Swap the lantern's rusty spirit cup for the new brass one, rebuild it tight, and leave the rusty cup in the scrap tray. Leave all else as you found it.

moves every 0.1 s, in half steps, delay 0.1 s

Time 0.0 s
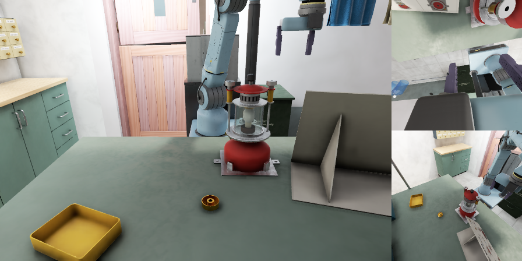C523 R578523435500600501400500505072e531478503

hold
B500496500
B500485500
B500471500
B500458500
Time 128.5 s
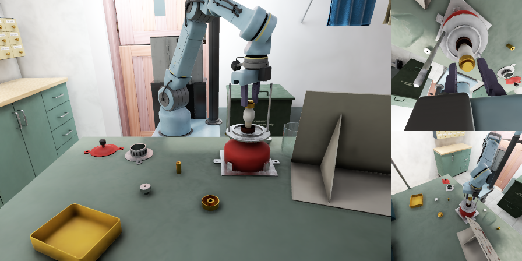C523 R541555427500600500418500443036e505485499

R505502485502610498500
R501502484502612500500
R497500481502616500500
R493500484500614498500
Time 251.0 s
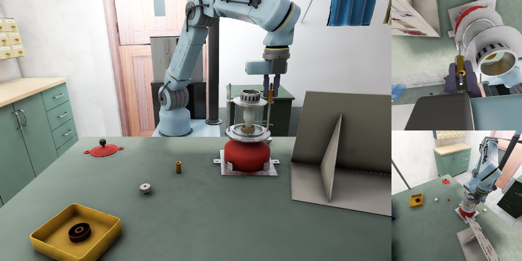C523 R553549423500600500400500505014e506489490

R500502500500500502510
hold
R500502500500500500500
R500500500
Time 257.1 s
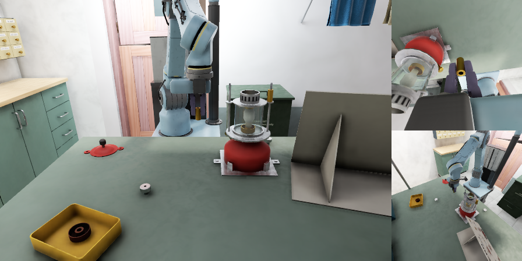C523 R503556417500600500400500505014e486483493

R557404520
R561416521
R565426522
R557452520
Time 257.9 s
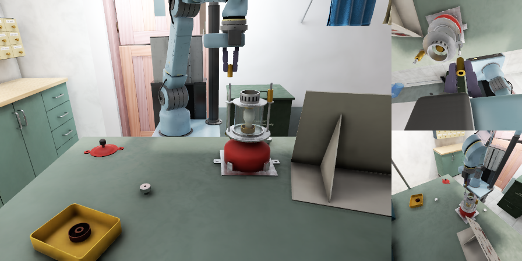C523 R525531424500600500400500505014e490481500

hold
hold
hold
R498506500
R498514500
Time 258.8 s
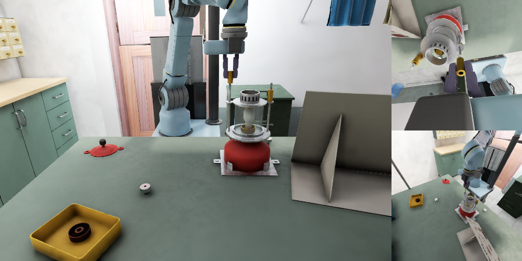C523 R525536424500600500400500505014e491481499

R500506500
hold
hold
hold
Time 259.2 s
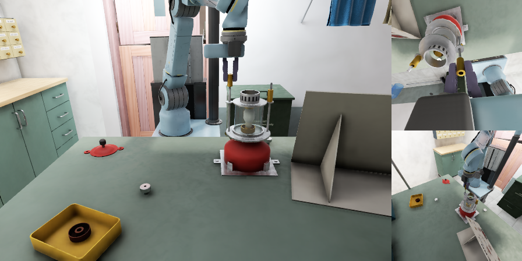C523 R525538424500600500400500505014e491481499

R500508500
R500518500
R500530500
R500538498
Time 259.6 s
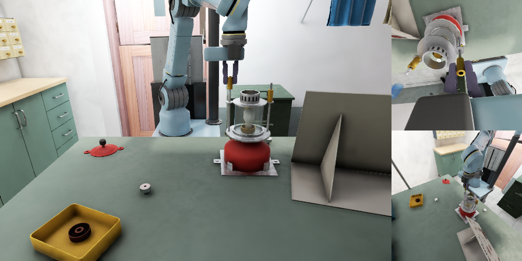C523 R525540424500600500400500505014e491481499

R500536498
R500530500
R500522500
R500516500
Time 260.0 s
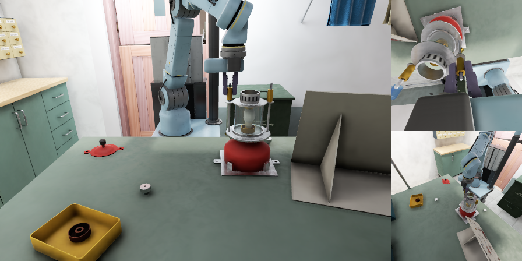C523 R524548424500600500400500505014e491481498

R500508500
hold
hold
hold
R500504500500500500510
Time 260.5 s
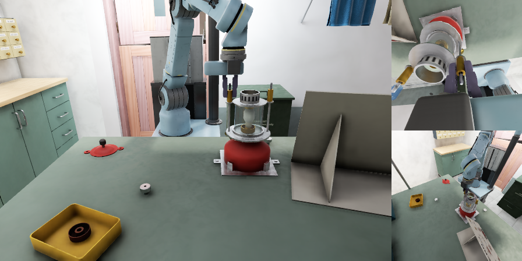C523 R525549424500600500400500505014e491482498

R500504500500500500509
hold
hold
R500496500
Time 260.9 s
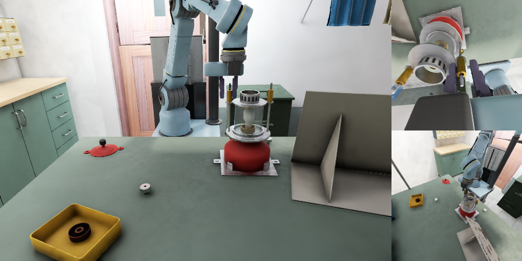C523 R525549424500600500400500505023e491482498

R504486501
R506472501
R506448501
R502432500
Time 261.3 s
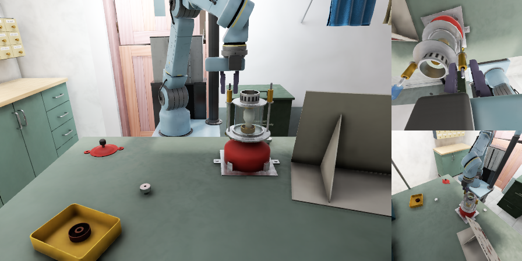C523 R525545424500600500400500505023e491481498

R496436501
R485456503500498500507
R466474508
R447484515500496500500
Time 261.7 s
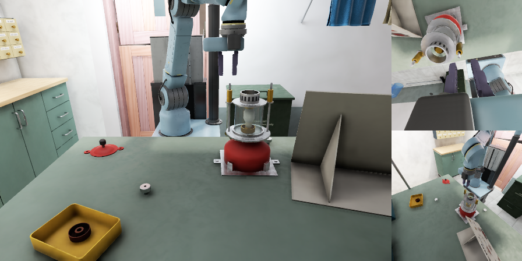C523 R523533425500600500400500504029e490481500

R421490520500494500500
R402498523500494500500
R392516525500494500500
R390534527500492500500
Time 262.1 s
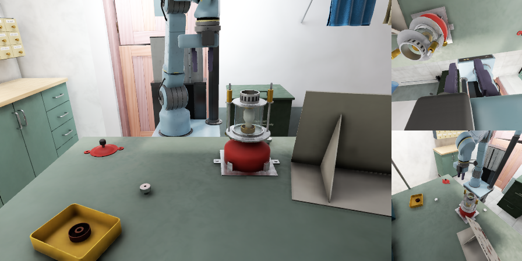C523 R505532429500600500400500500030e483477508

R396546526500492502500
R398554526500494502500
R400560525502494500500
R400564525500492500500
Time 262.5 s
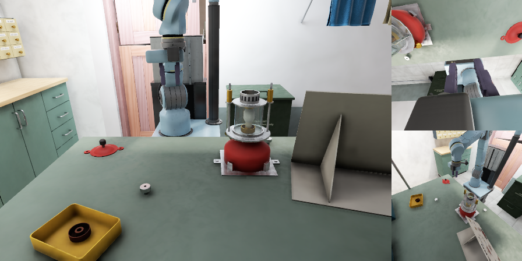C523 R481542435500600500400500495030e476475516

R402564523500492502500
R402562523500494502500
R402564523500494500500
R400566525500494500500
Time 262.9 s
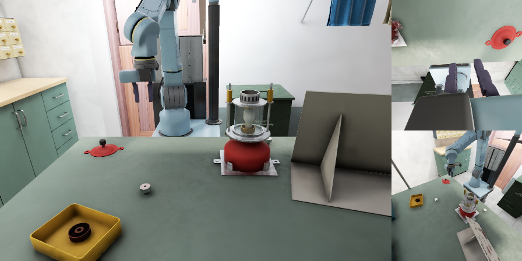C523 R459557441500600500401500489030e472475517

R400564525500492502500
R400564525500492502500
R402564523500494502500
R405564522500494502500
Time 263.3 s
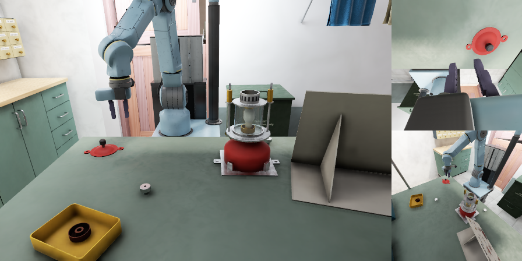C523 R437571446500600500401500483030e468476511

R413558521500494500500
R430550518500496500500
R460540509500498502500e486514465
R485530503
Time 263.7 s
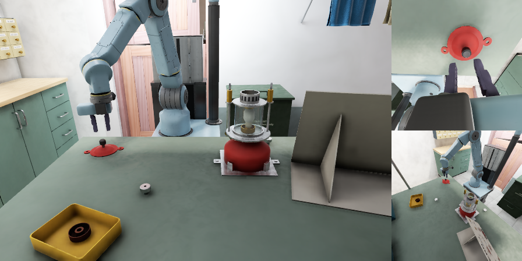C523 R420584451501600500402501480030e461480500

R498518500
hold
hold
hold
R500508500
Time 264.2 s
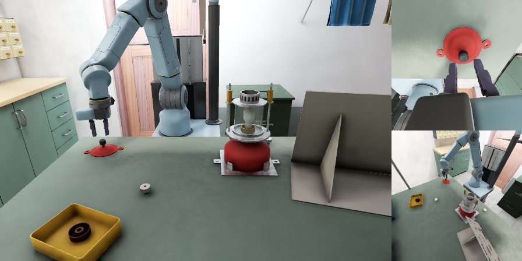C523 R419587451500600500402500479030e461481497

R500518500
R500530500
R498536500
R496532499
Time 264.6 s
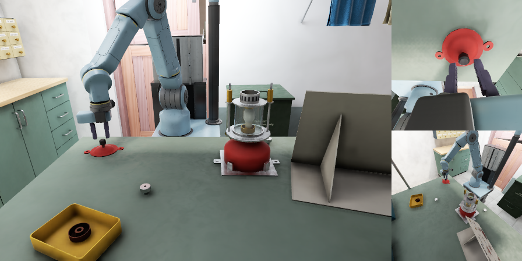C523 R419591451500600500402500479030e460482494

R496522499
R496510499
hold
hold
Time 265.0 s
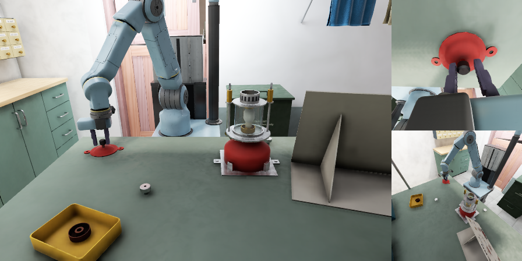C523 R418596451500600500402500479030e458484490

R500500500500498500470
hold
R500500500500500500500
hold
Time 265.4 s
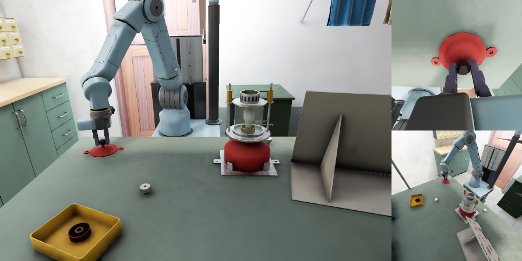C523 R418596451500600500402500479022e458484490

hold
hold
hold
hold
R500486500
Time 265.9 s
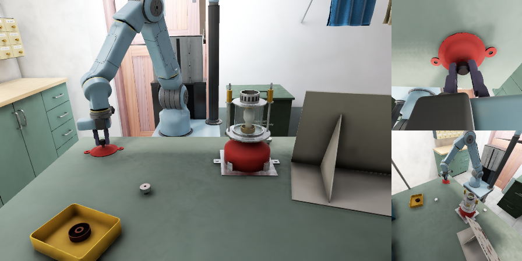C523 R418596451500600500402500479021e458484490

R504472501
R521456498500502500500
R540444491
R566436485500504500500
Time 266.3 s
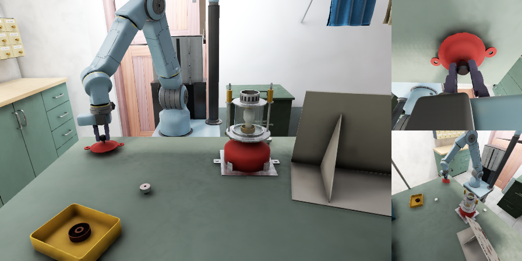C523 R420590450500600500402500480021e460482495

R585434481500506500500
R593434480500506500500
R595432480500506498500
R597432479500506498500
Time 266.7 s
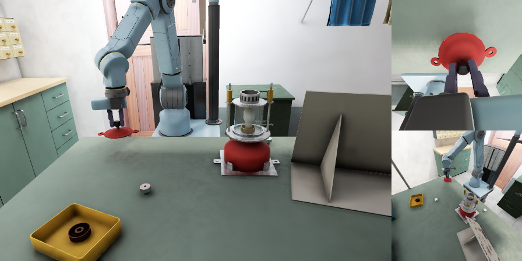C523 R437576446499600500401499483021e468477507

R595434478500506500500
R600432477500506498500
R595432478500504498500
R597430479500506500500
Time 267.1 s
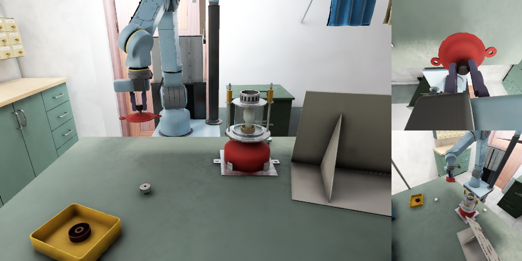C523 R459561442500600500401500488021e472475516

R597432479500506500500
R598432477500506498500
R593434478500506498500
R595434478500506500500
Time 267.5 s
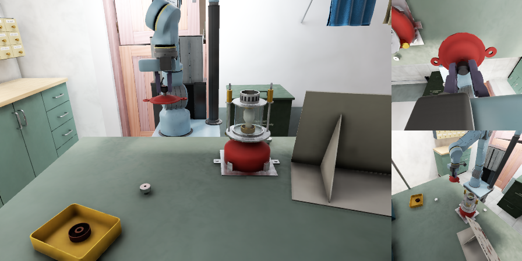C523 R480545437500600500400500493021e475475517

R599436479500506500500
R600442477500506498500
R604446476500506498500
R606460476500506500500
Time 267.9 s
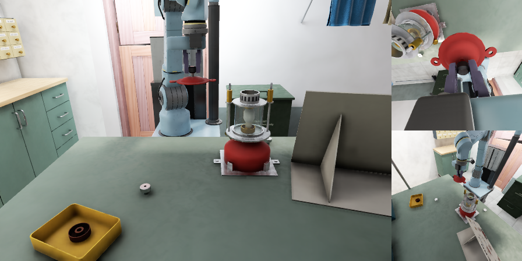C523 R502531432500600500400500498021e480476512

R612474475500506500500
R610492475500504498500e557524451
R602506476500504498500
R580510482500504500500
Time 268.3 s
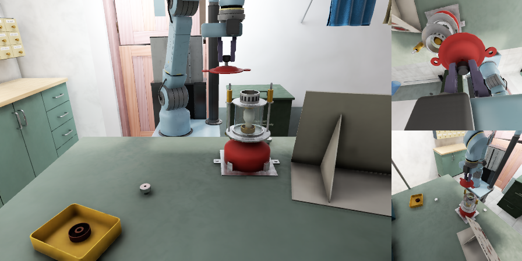C523 R526525427500600500400500502021e491481501

R555510487500504500500
R530514493
R511516498
R502510500
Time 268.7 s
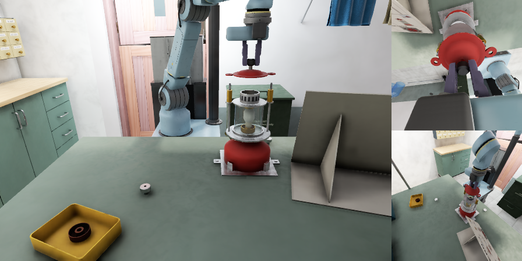C523 R540528424499600500400499505021e499485495

hold
hold
hold
hold
R498506498
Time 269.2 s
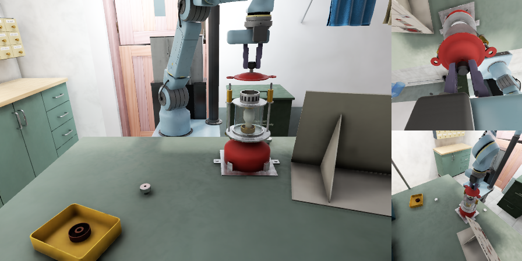C523 R540529424500600500400500504021e499485495

R498514498
R500518500
R500518500
R500516500
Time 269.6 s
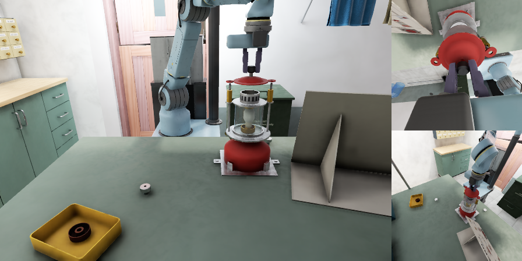C523 R540533424500600500400500504021e499485495

R500512500
R500506500
hold
hold
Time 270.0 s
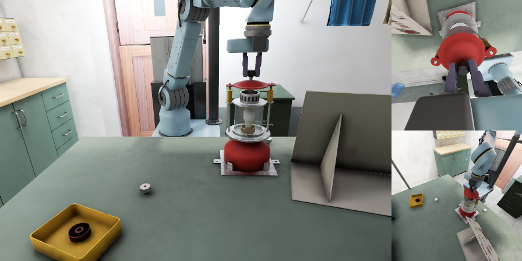C523 R540535423500600500400500504021e499485495

hold
R500506500
R500512500
R500514500
R500512500
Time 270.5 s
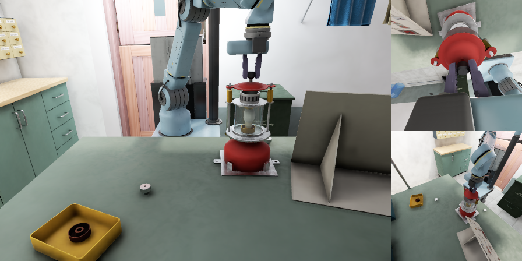C523 R540536423500600500400500504021e499485495

R500508500
hold
R500502500
hold
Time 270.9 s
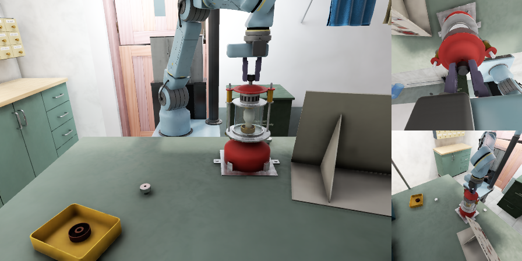C523 R540538423499600500400499504021e499485495

R500502500500500498510
R500502500500500498509
hold
hold
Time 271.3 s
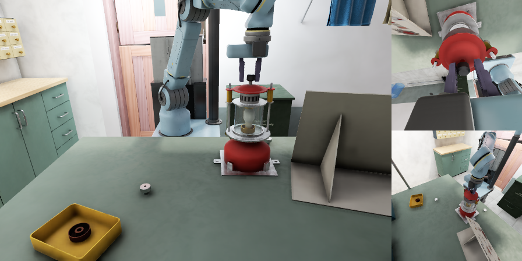C523 R540538423500600500400500504030e499485495

R500498500
R504488501
R506476501
R506458501
R503448507
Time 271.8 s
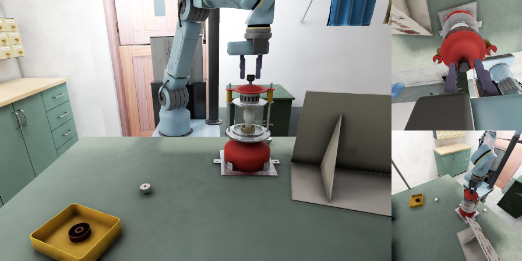C523 R540535423500600500400500504030e499485495

R504462521
R509488540500504500505
R520516560500506500500
R529542574500508500500
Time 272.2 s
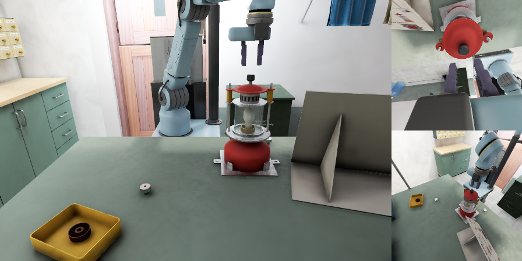C523 R542528428500600500400500506031e498483498

R538568572500510500500
R540586560500510500500
R541596544500510500500
R542602536500510500500
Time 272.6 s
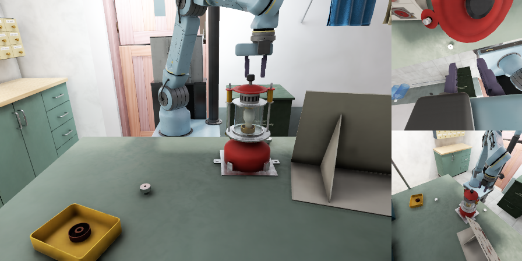C523 R549541443500600500401500512035e497480506

R542606528500510500500
R540606525500510500500
R540608525500508500500
R539604523500508500500
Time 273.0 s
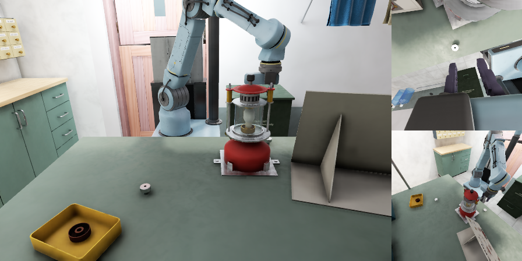C523 R558565450500600500402500520035e504483504

R535596520500508500500
R528582515500506500500
R515558509e532520491
R506536503e521512496
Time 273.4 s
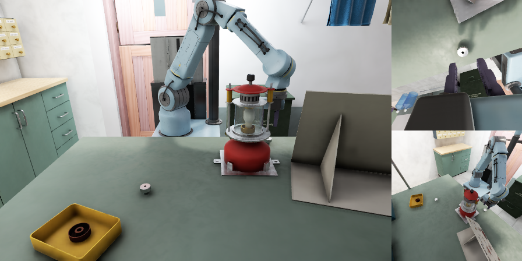C523 R566586455499600500403500526035e514489500

R502514502
R500504500
hold
hold
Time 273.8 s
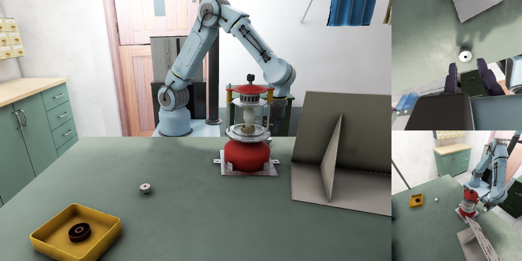C523 R567591455500600500403500526035e517490499

R500508500
R500518500
R498530500
R498538500
R496534501
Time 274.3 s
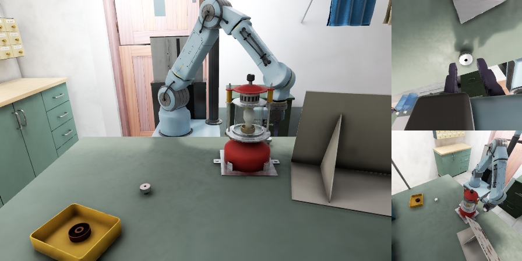C523 R566595455500600500403500526035e519492498

R493520503
R496508501
hold
R500500500
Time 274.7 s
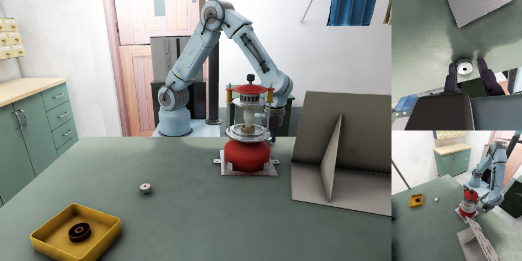C523 R565600456500600500403500526035e520493497

R500500500500500498482
R500500500
hold
hold
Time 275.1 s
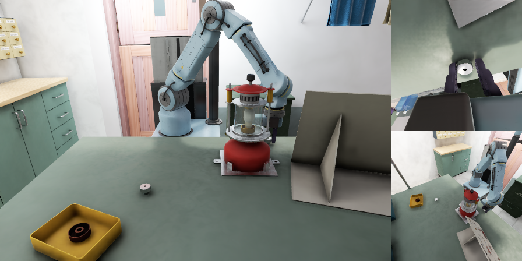C523 R565600455500600500403500526027e520493496

hold
hold
hold
hold
R500488500
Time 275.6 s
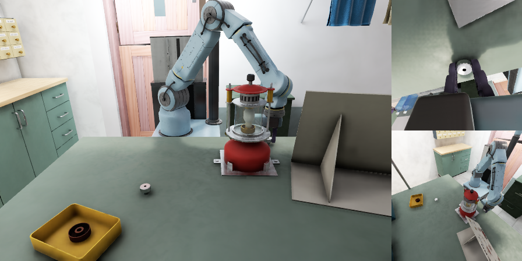C523 R566600456500600500403500526025e520493496

R498472500500498500500
R498450500500482502500
R498432498500462502500
R497418495500438500500
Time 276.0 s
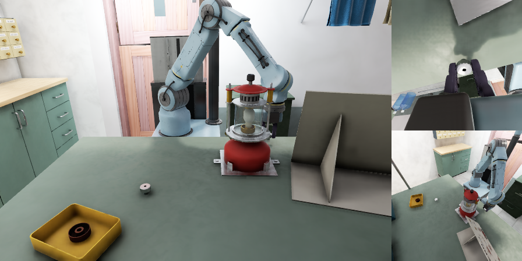C523 R565594455500600500402500520025e517491498

R495410493500418500500
R495408493500410502500
R497410493500412502500
R497412493500412500500
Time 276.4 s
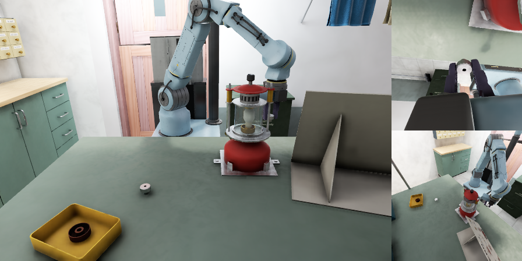C523 R565575454500600500407500464025e507486500

R495416493500414500500
R494418491500416500500
R492424486500416500500
R489432482500416500500
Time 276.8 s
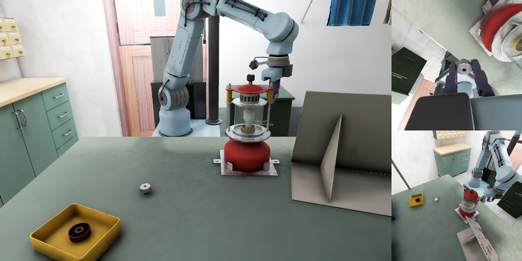C523 R564555452500600500448500415025e501483501

R488440476500416502500
R485446471498418502500e482504478
R482454466500418500500e472508463
R475456457500412500500e465514447
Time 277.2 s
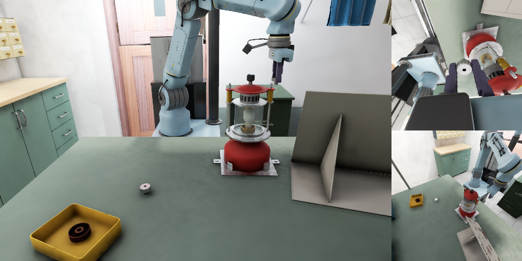C523 R561542447499600500508500400025e497483499

R474464451500410500500e463520436
R469470444500410502500e460528428
R466478439500412502500e461534424
R468486441500422500500e471534436
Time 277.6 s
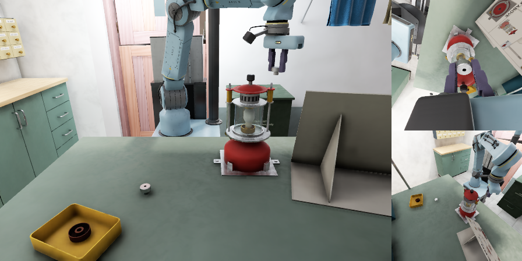C523 R555533436500600500569500427025e489487485

R471492446500432500500e484526454
R480502462500452500500
R489512480500474500500
R497512493500490500500
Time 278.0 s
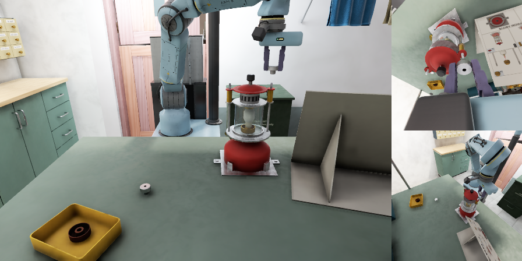C523 R548532425500600500595500469025e484493475

R500506498
hold
hold
R500502502
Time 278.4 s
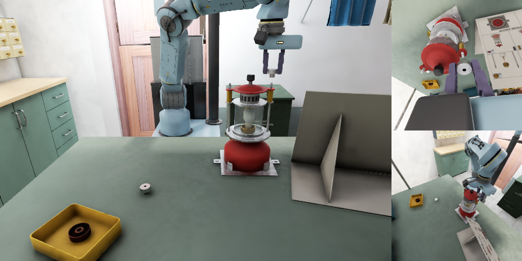C523 R548533424500600500596500473025e484493474

R500510500
R502520500
R502524500
R500522500
